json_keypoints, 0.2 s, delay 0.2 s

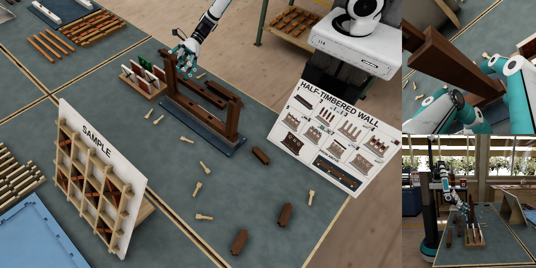R 496 -525 198, 87 1 -49, -49 2 -87, 85, tips 0 28 100, 36 -12 146, 36 50 146, -36 49 147, -37 -12 147. Base. Camera 1118 219 1007, -43 -41 -81, -68 73 -1
{"arm": {"points": [391.9, -526.4, 257.0, 522.0, -526.2, 243.0, 470.3, -524.0, 152.2], "thumb": [0.0, 28.3, 99.6], "index": [36.5, -11.9, 146.4], "middle": [36.2, 49.7, 146.5], "ring": [-36.1, 49.2, 146.9], "little": [-36.7, -12.0, 146.9]}, "base": [0.0, 0.0, 0.000]}

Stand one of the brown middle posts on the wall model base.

{"arm": {"points": [348.7, -566.1, 281.9, 469.4, -542.5, 237.1, 402.7, -574.9, 162.9], "thumb": [0.0, 28.3, 99.5], "index": [36.6, -12.0, 146.4], "middle": [36.2, 50.0, 147.2], "ring": [-36.2, 49.1, 146.8], "little": [-37.3, -12.1, 146.8]}, "base": [-0.1, 0.1, 0.000]}
